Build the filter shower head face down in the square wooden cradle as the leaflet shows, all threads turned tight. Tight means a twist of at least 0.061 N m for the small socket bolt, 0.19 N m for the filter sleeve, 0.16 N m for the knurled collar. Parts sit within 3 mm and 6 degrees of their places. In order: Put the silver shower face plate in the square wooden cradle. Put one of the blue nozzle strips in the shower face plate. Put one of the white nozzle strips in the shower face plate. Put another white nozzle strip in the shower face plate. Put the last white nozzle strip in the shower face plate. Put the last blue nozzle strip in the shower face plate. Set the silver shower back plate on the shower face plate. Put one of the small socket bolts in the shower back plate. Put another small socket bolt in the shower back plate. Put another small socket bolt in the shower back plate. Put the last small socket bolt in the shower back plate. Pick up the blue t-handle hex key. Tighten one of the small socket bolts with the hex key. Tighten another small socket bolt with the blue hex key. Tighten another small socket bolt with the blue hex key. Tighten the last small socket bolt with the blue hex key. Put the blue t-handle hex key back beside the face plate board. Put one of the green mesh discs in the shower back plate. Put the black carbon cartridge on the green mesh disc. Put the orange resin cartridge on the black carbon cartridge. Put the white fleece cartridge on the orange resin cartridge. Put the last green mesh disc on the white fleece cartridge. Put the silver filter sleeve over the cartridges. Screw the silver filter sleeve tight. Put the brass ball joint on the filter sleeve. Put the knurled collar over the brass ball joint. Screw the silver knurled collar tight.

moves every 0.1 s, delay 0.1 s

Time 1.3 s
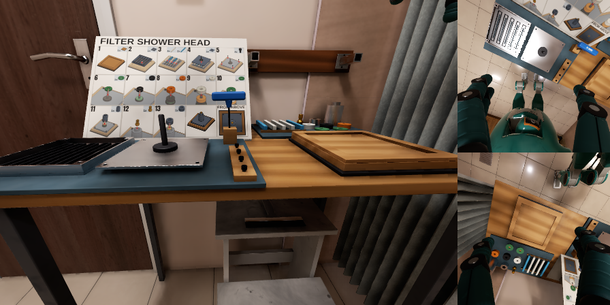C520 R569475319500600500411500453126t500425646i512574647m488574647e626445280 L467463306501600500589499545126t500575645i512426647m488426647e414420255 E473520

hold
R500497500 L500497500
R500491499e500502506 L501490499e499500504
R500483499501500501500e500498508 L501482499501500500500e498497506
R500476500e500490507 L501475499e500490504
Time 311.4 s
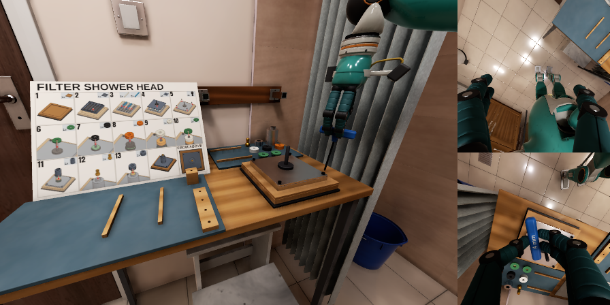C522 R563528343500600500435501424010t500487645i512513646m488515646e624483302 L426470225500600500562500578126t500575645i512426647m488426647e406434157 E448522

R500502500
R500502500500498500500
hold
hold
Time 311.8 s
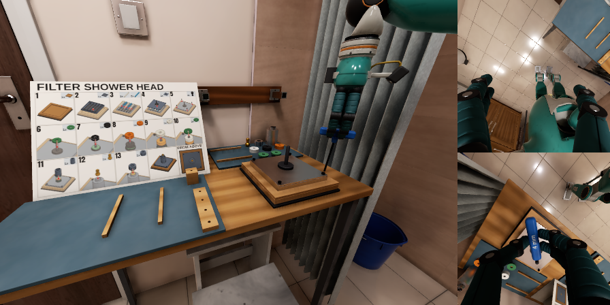C522 R563528343500600500452500412010t500487645i512513646m488515646e624483302 L426470225500600500562500578126t500575645i512426647m488426647e406434157 E448522

hold
R500500501
hold
R499501501
R499502500e500497500
R500503500e501497499
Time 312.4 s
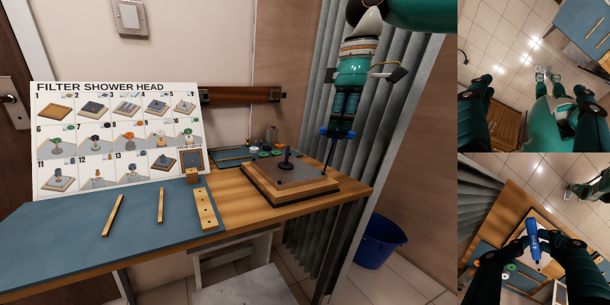C522 R562529343500600500452500412010t500487645i512513646m488515646e624483302 L426470225500600500562500578126t500575645i512426647m488426647e406434157 E448522

R500504500
hold
hold
hold
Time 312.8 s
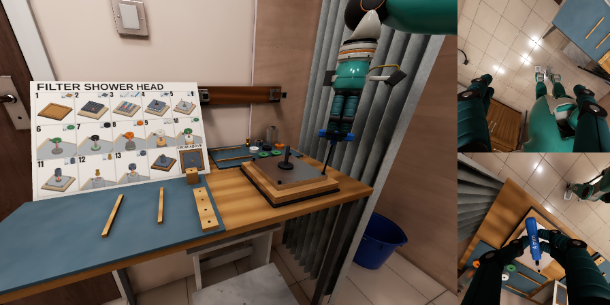C522 R562530343500600500452500412010t500487645i512513646m488515646e624483302 L426469225500600500562499578126t500575645i512426647m488426647e406434157 E448522

R500500500500521500500
R499500499499542500500
R498500499499550500500
R498500500499551500500
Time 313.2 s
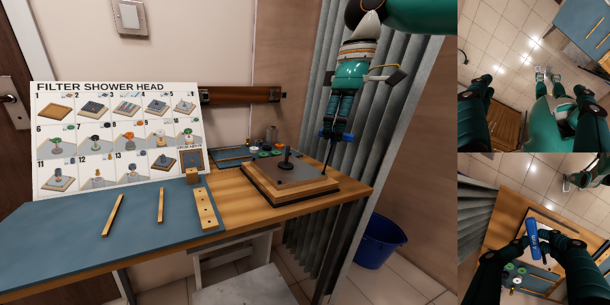C522 R562530343500600500428500430010t500487645i512513646m488515646e624483302 L426469225500600500562499578126t500575645i512426647m488426647e406434157 E448522

R499500500499551501500
R499500500499551501500
R498500500499551500500
R498500501499551500500e499496502
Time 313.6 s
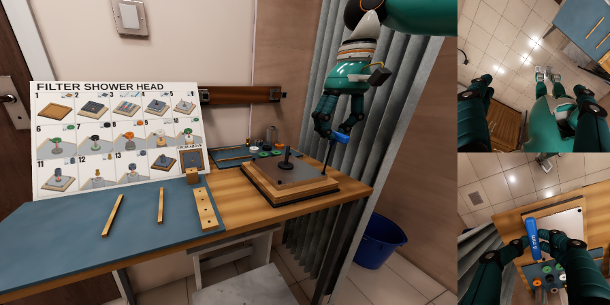C522 R562530343500600500400500498010t500487645i512513646m488515646e624484302 L426469225500600500562500578126t500575645i512426647m488426647e406434157 E448522

R498500502499552500500
R499500501499552501500
R499500501499552501500
R500500501499548500500
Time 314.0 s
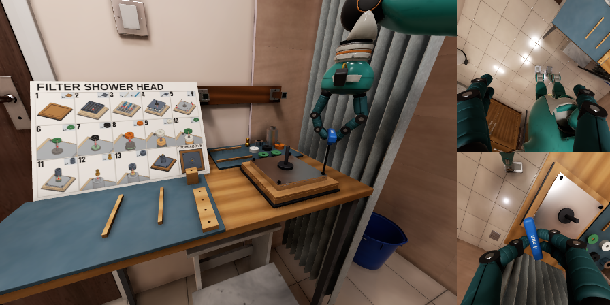C522 R561530343500600500426500567010t500487645i512512646m488516646e623483303 L426470225500600500562500578126t500575645i512426647m488426647e406434157 E448522

R500500501499531500500
hold
hold
hold
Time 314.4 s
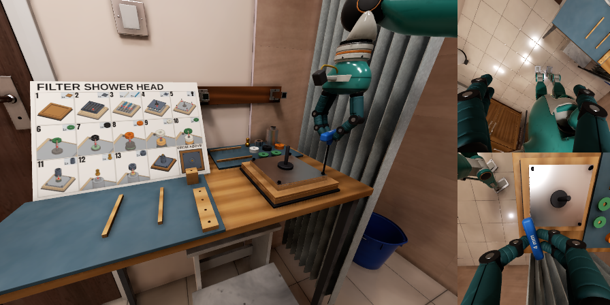C522 R561530343500600500463500593010t500486645i512512646m488517646e623483303 L426470225500600500562500578126t500575645i512426647m488426647e406434157 E448522

R500500501500517500500
R500500501500530500500
R499500501500523500500
hold
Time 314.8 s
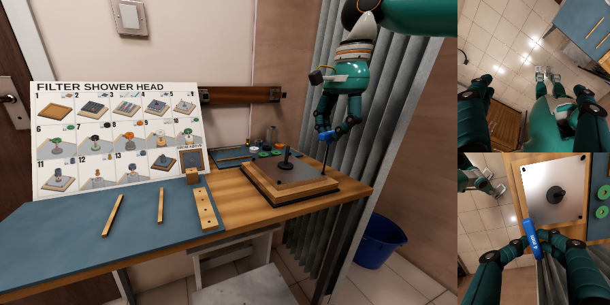C522 R561530344500600500483500598011t500486645i512512646m488517646e623483303 L426470225500600500562500578126t500575645i512426647m488426647e406434157 E448522

R500500501500503500500
hold
R500500500500500500500
R500500500500494500500
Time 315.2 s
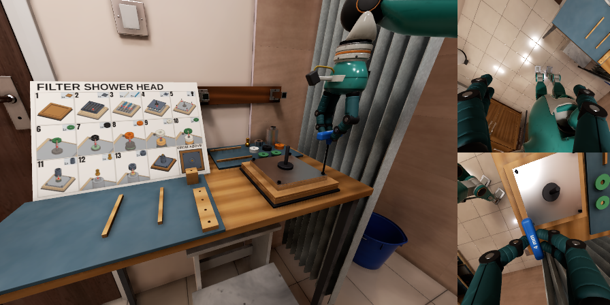C522 R561530344500600500490500599011t500486645i512511646m488517646e623483303 L426470225500600500562500578126t500575645i512426647m488426647e406434157 E448522

R500500500500487500500
R499500500500483501500
R499500499500482500500
R500500499501482500500
